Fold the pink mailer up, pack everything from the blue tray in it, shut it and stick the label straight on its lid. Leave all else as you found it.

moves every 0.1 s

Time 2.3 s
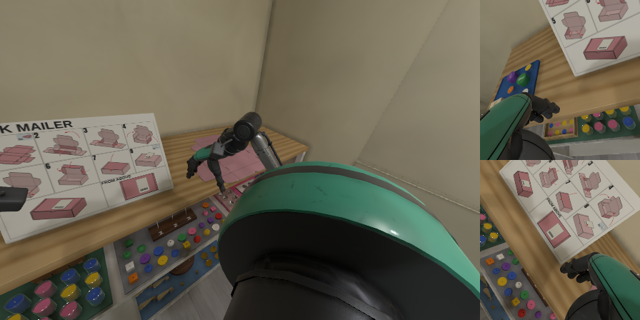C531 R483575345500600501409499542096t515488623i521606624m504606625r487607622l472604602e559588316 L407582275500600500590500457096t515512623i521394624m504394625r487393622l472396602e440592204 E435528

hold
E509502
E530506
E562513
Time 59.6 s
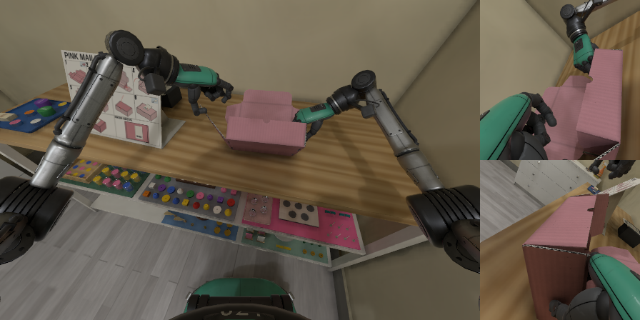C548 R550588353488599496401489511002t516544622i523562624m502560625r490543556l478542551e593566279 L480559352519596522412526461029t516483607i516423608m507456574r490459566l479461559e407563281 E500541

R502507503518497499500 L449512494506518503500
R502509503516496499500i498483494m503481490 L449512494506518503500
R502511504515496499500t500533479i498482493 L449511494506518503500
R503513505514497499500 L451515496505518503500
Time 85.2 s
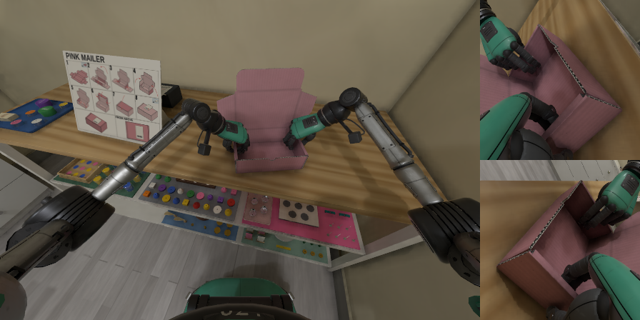C548 R552599360502596528400504493010t517535624i523559624m506561624r490544554l478542551e595571275 L497601354496596528400498492011t515468623i523441624m507442624r490456554l478459551e420574283 E500541

R505509500497500501500 L498507500498500500500t500498500
R505502500497500502500t500501500 L499499500498501499500t500498500
R504495500 L500493500498501498500
R503491501498500502500 L501488501t500499500r500500501
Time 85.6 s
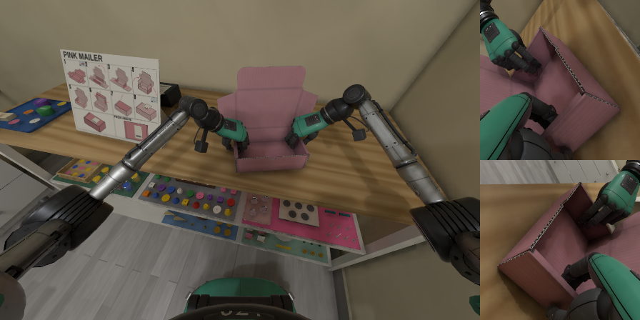C548 R553597359500597526400502492009t517536624i523560624m506561624r490544555l478542551e595570274 L496598353498596526400500493010t515466623i523441624m507441624r490456557l478459551e419573281 E500541

R501492500 L500491499500500499500t500501500r500500499
R499497499500500501500r500499499
R499500499i500498499
Rt498501501i501503501m500498501r500496511l501497508 Lt500499501i501496501m500501501r500504510l501502508
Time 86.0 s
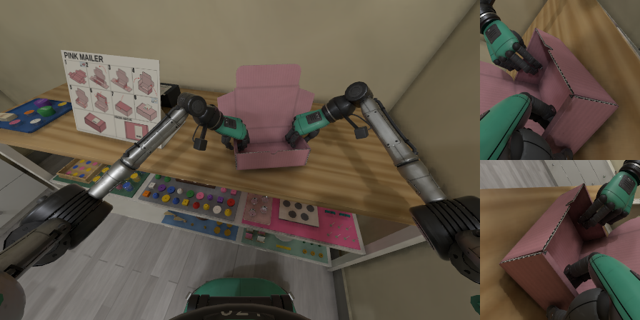C548 R553596359499597525400501492009t517536624i523560624m506561624r490543555l478542551e595569275 L496597353499596527400501493011t515467623i523441624m507441624r490456556l478459551e419573282 E500541

Rt498502501m500497501 Lt500498501m500502501
Rt498503501m500496501 Lt500497501m500503501
Rt499505500m500500499 Lt500496500m500502500
Rt500505498i500498499m500496498 Lt500495500m500499500
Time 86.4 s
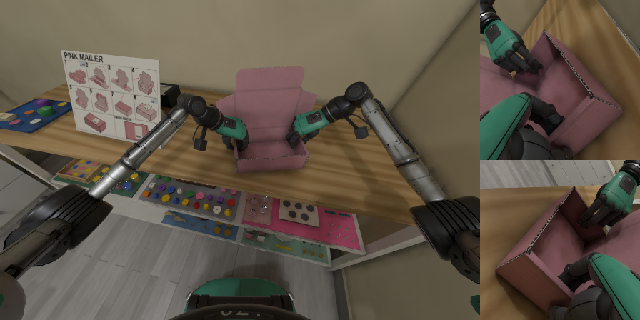C548 R553596359499597525400501492009t515538625i524563625m506560626r490540566l479539559e595569275 L496597353499596526400500493010t515465625i524437625m507442626r490460566l479461559e419573282 E500541

Rt501513495i499494498m500493496r500501498l500500498 Lt501495499i500501500m499503499
Rt502519491i498490497m499488495r500500497 Lt501487496i499505499m499507497r500500497l500500498
Rt502520491l501500497 Lt502481492i498509497m499511495
Rt502519492r500500497 Lt502480491i499508497m499511494l501500497
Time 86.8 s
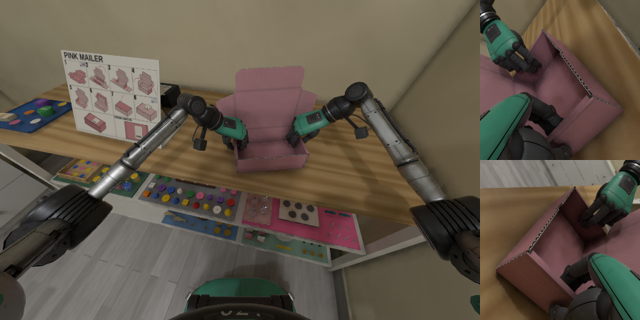C548 R553596359499597525400501492004t515539624i523559624m506558625r490540563l479539557e595569275 L496597353498596526400500493005t515462624i523441624m506442625r490460564l478461557e419573282 E500541

Rr500500497l501501497 Lt502480492i499507498m499512495r500500497
Rr500500497 Li499506498l501499498
Rr500500497l500500498 Lm500512495r500500497l501499498
Rr500500497l500500498 Lr500500497l500500498
R498499497 L498499498l500500498
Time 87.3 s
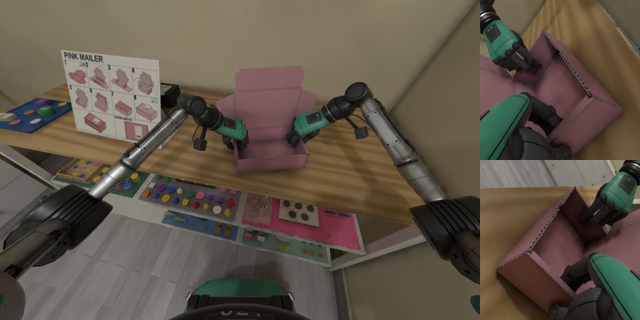C548 R553596359499597525400501492004t515539624i523559624m505558625r490540559l479540553e595569275 L496597353499596526400500493004t515462624i523442624m506443625r490460560l479460554e419573282 E500541

R493495490500502500500 L493495493500501500500r500499497l500500498
R487491482500503500500r500501498l500501499 L487491487500502500500
R483489476500504500500 L482489482500503500500r500499498l500499498e479496491
R480489472500504500500e512504484 L480490479500504500500
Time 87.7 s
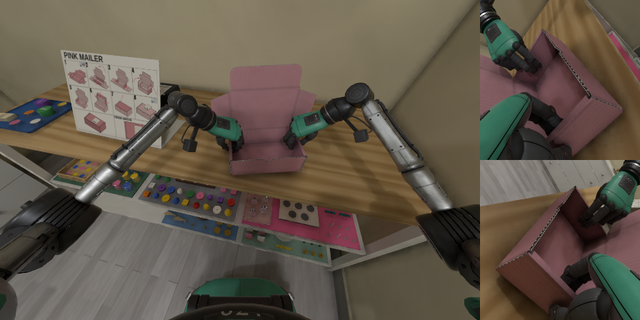C548 R548593352500597526400501496004t515539624i523559624m505558625r491541557l479541552e598571271 L491594348499596527400500496004t515462624i523442624m506443625r490459558l479460552e413572279 E500541

R478492469500504500500r499501499l500501499 L478493477500505500500
R477496467500505500500 L476496476500505500500i500505499r500499499l500499499
R477498467500505501500 L476498476499505500500
R477499467500505501500r500502499 L477500477499505500500
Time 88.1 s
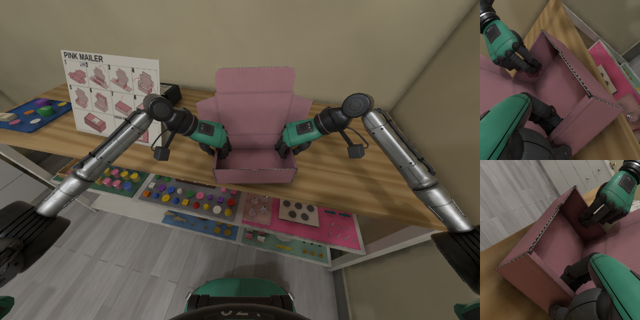C548 R538590338502597526400501503004t515539624i523559624m505558625r490542556l478541551e602574263 L481592338502596527400501503004t515462624i523442624m506443625r490458556l478458551e402571271 E500541

R478500469499505500500 L478501478500504501500
R480500472499504500500 L480501479500504501500
R483499476500503500500 L483500483499504500500
R487499482500503500500 L487500487
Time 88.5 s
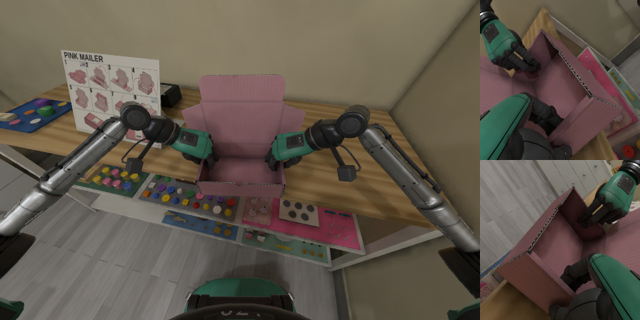C548 R530590326503597526400501509004t515539624i523559624m505558625r490543556l478542551e604576259 L472592329503596527400501509004t515462624i523442624m507443625r490458556l478458551e394570263 E500541

R493500491 L493500493
hold
R500500500
hold
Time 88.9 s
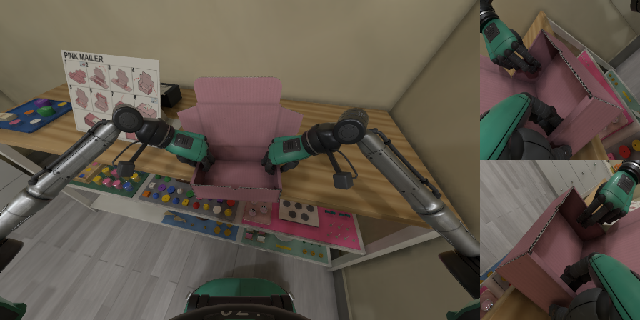C548 R528590324504597525401501510004t515539624i523559624m505559625r490543556l478542551e603576258 L471592327503596526400501510004t515462624i523442624m507443625r490458556l478458551e392569261 E500541

hold
hold
L500499499
L500499498
hold
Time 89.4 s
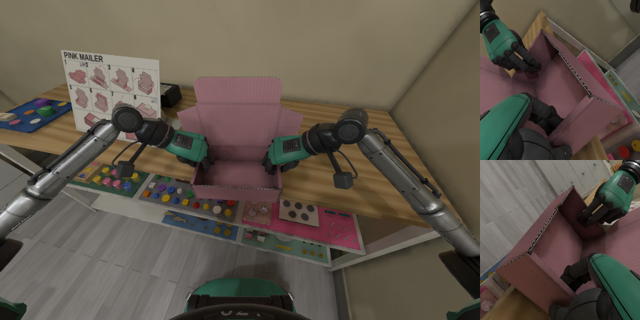C548 R528590324504597525401501510004t515539624i523559624m505559625r490543556l478542551e603576258 L471592327503596526400501510004t515462624i523442624m507443625r490458556l478458551e392569261 E500541

hold
hold
B500501499
B500504499
B500509498
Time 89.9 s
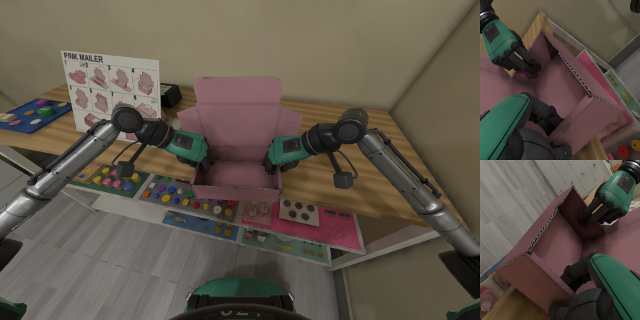C548 R527591324503597525401501510004t515539624i523559624m505559625r490543556l478542551e603576258 L470592327503596526400500510004t515462624i523442624m507443625r490458556l478458551e392569261 E500541

B501513497
B501517497
B501521496
B501526495
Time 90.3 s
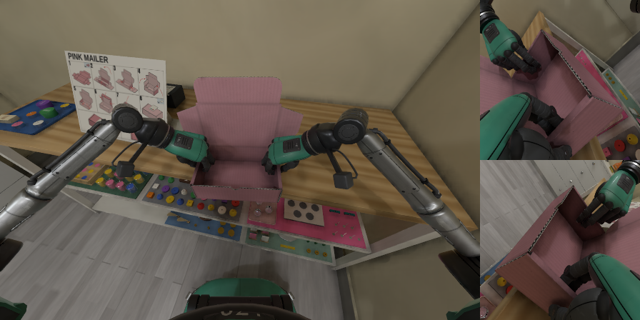C548 R528591324504597525401501510004t515539624i523559624m505559625r490543556l478542551e604576258 L471592327503596526400500510004t515462624i523442624m507443625r490458556l478458551e393569261 E500541

B501529494
B501533493
B502537493
B502540492
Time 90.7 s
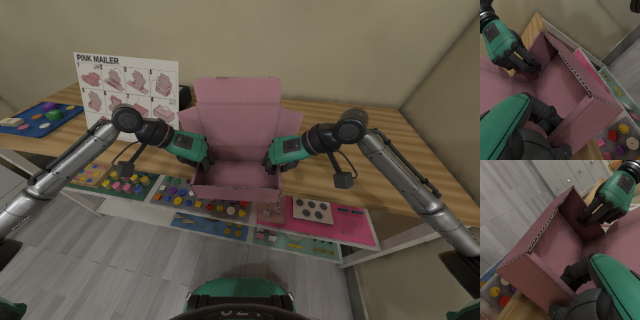C548 R528590324504597525401501510004t515539624i523559624m505559625r490543556l478542551e605576258 L471592327503596526400500510004t515462624i523442624m507443625r490458556l478458551e394569261 E500541

B502543491
B502546491
B502549490
B502552490
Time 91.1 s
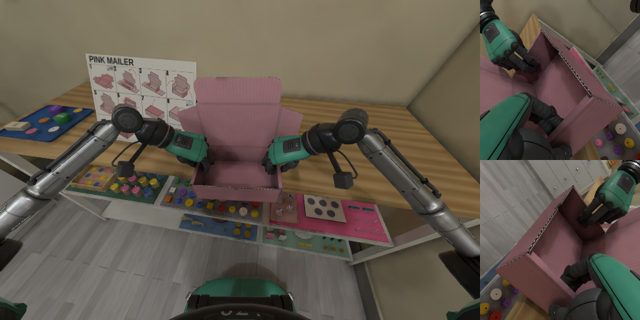C548 R528591324504597525401501510004t515539624i523559624m505559625r490543556l478542551e606576258 L471592327503596526400500510004t515462624i523442624m507443625r490458556l478458551e394569260 E500541

B503555489
B503557488
B503560488
B503561488
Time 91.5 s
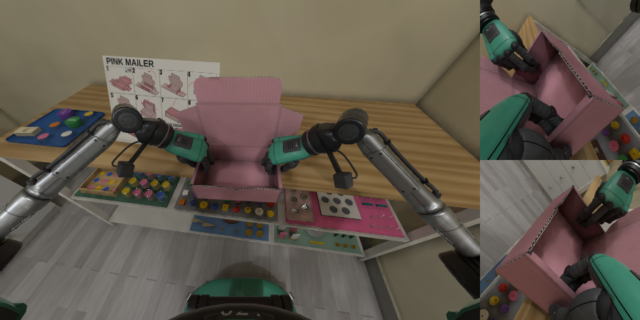C548 R528591324504597525401501510004t515539624i523559624m505559625r490543556l478542551e606576258 L471592327503596526400500510004t515462624i523442624m507443625r490458556l478458551e395569260 E500541

B503563488
B503564487
B503565487
B503566487
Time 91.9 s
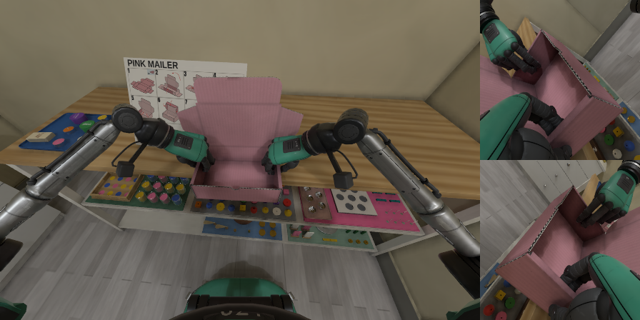C548 R528591324504597525401501510004t515539624i523559624m505559625r490543556l478542551e607576258 L471592327503596526400501510004t515462624i523442624m507443625r490458556l478458551e395569260 E500541

B503567487
B504567486
B504567486
B503567487
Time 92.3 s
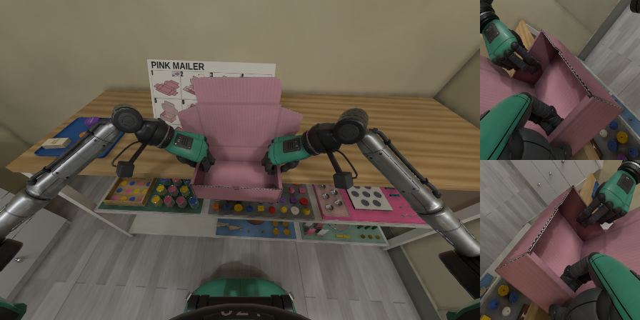C548 R528591324504597525401501510004t515539624i523559624m505559625r490543556l478542551e607576258 L471592327503596526400501510004t515462624i523442624m507443625r490458556l478458551e395569260 E500541

Lt501481492i499506497r500499499 B503566487
B503565487
B503564487
B503563487
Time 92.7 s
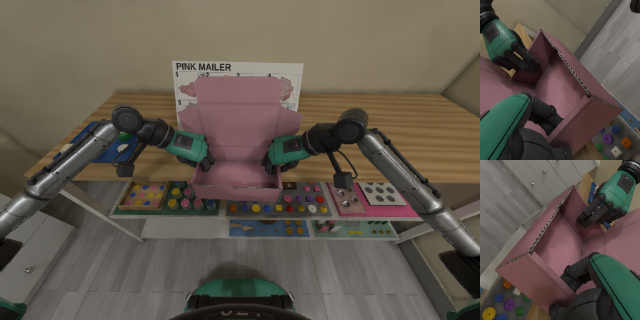C548 R528590324504597525401501510004t515539624i523559624m505559625r490543556l478542551e607576258 L471592327503596526400501510004t515462624i523442624m507443625r490457555l478458550e395569260 E500541

B503562488
B503560488
B503558488
B503555489
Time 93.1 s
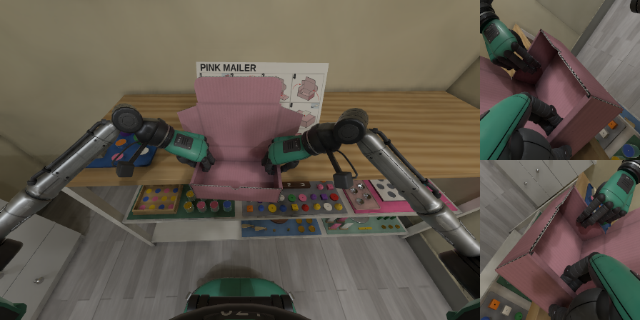C548 R528590324504597525401501510004t515539624i523559624m505559625r490543556l478542551e607576258 L471592327503596526400501510004t515462624i523442624m507443625r490457555l478458550e395569260 E500541

B503553490
B502550490
B502548490
B502545491
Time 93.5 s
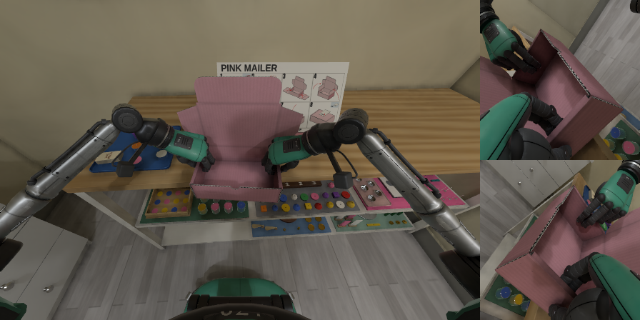C548 R528590324504597525401501510004t515539624i523559624m505559625r490543556l478542551e606576258 L471592327503596526400501510004t515462624i523442624m507443625r490457555l478458550e394569261 E500541

B502541492
R501500500 B502537493
B502534493
Ri499493498 B501530494
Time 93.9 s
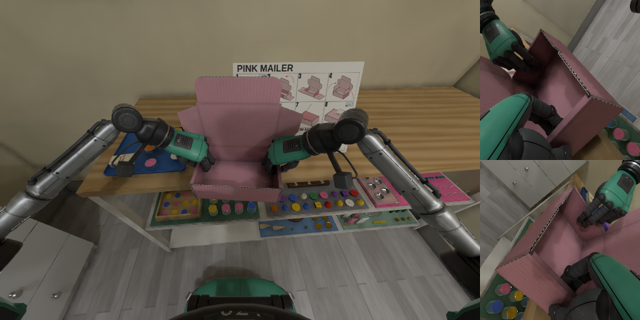C548 R528591324504597525401501510004t515539624i523559624m505559625r490543556l478542551e605576258 L471592327503596526400501510004t515462624i523442624m507443625r490457555l478458550e394569260 E500541

B501526495
B501523495
B501519496
B500514497
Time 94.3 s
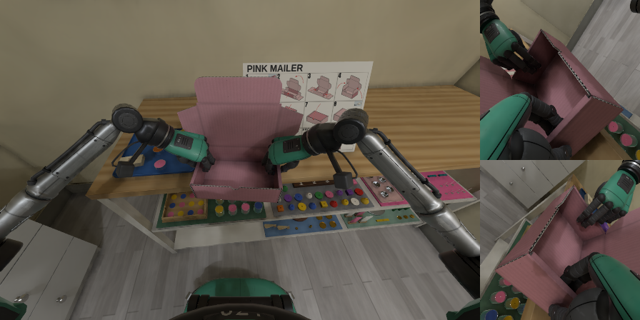C548 R528590324504597525401501510004t515539624i523558624m505559625r490543556l478542551e605576258 L471592327503596526400501510004t515462624i523442624m507443625r490457555l478458550e393569261 E500541

B500510498
B500506499
hold
hold
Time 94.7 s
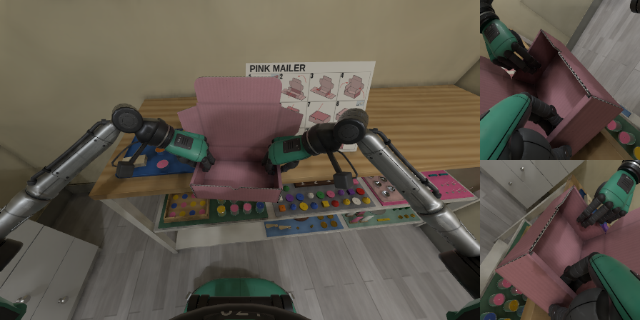C548 R528591324504597525401501510004t515539624i523558624m505559625r490543556l478542551e604576258 L471592327503596526400501510004t515462624i523442624m507443625r490457555l478458550e392569261 E500541

R500501503500503500500 L501501509500503500500
R499502507500507500500 L500502520500506500500
R498502510500509500500 L500502527500508500500
R498503511500509500500 L501503529500510500500
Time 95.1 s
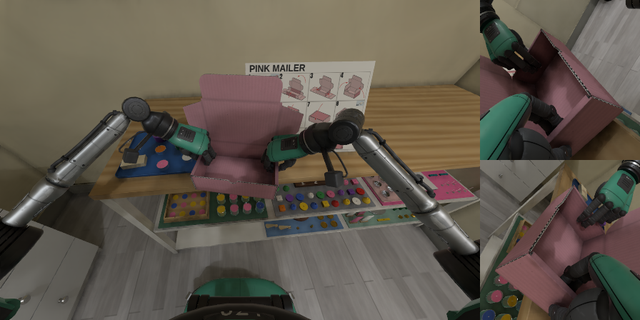C548 R527591327506597524402501520004t515539624i523558624m505559625r490543556l478542551e602577259 L471593336506596526402501520004t515462624i523442624m507443625r490457555l478458550e396570266 E500541

R498503510500509500500 L501502527500509500500
R498503508501508500500 L501502522500507500500
R498504504 L501504512501504501500
R499506501 L500506504
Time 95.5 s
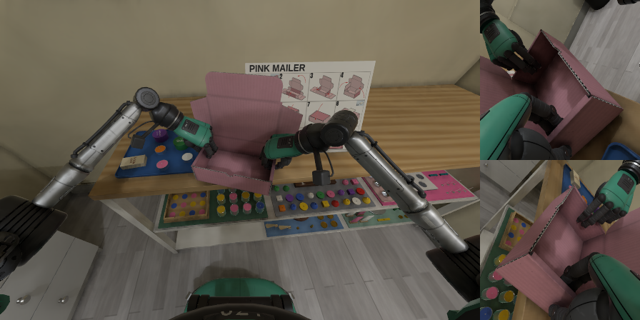C548 R527594330508597524404501528004t515539624i523558624m505559625r490543556l478542551e600578259 L471595343508596525404500529004t515462624i523442624m507443625r490457555l478458550e403569274 E500541

R500507499 L500507500500500500500
R500507499t502514495i500495498m500493497 L500507499t500485495i499504499m499509496
Rt501505498i500498499m500498499 Lt500495499i500501500m500503499
Rt500499500i500501500m500501500 L500501500t500501500i500499500m500499500
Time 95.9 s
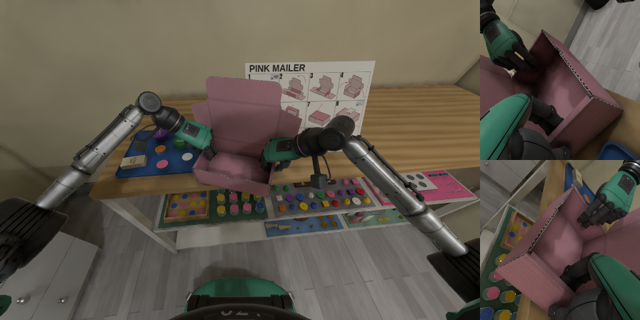C548 R527596330508597524404501528007t515538624i523559624m506559625r490543556l478542551e601579258 L471597343508596525404501528007t515463624i523441624m507442626r490457555l478458550e403570273 E500541

Rt500499500i499501500m500501500 Lt500501500i500499500
Rt500498500i500502500m500502500 Lt500502500i500498500m500498500
Rt500498500i500502500m500502500 Li500498500m500498500
Rt500493500i500506500m500506500r500499501l500499501 Lt500507499i500494500m500493499r500501502l500501501
Rt500488500i500511501m500509500r500499502l501498503 Lt500511500i500488501m500488500l501503503
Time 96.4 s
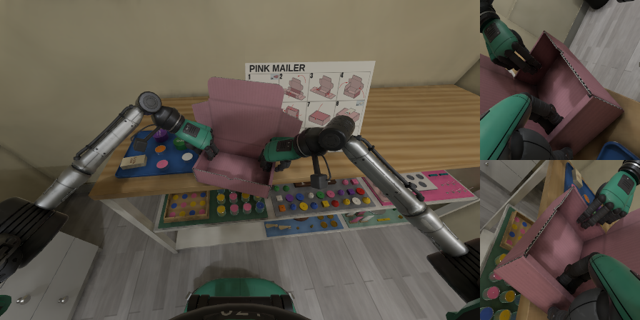C548 R527596330508597524404501528013t515535624i523562624m506563625r490543556l478541551e601579258 L471597343508596525404501528012t515466624i523438624m507439625r490457556l478458551e403570273 E500541

Rt500489500i501509501r500498506l501498505 Lm500490500r500501505l500501504
Ri501504501r500499504 Lt500507500i500494501m500495500r500501504l501502504
Rr500497504 Li500500501r500501507l501501505
Rm501500500r500499505l500500502 Li500501500l501501504
